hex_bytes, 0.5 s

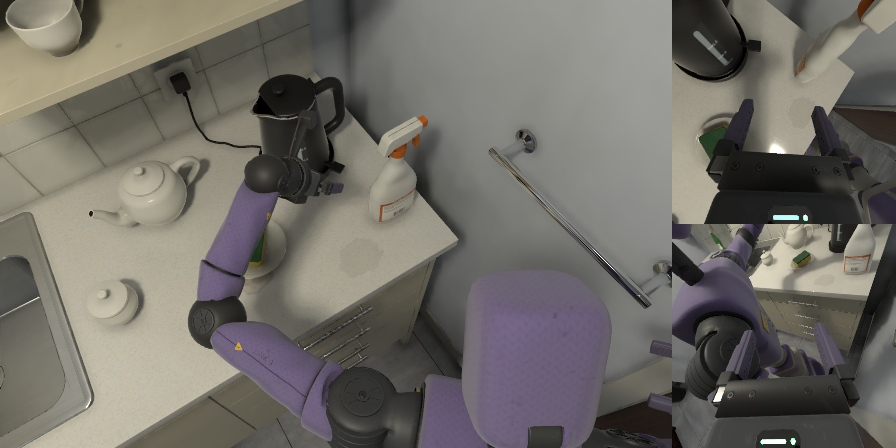R 376 616 132, -88 29 36, 44 24 87, 68. L -56 713 503, 38 78 50, 85 -8 -52, 68. Camera 925, -3 87 50, 100 4 0

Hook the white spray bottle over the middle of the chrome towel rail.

7FE8027FB800800800000C35AC28885BFA12B0B002
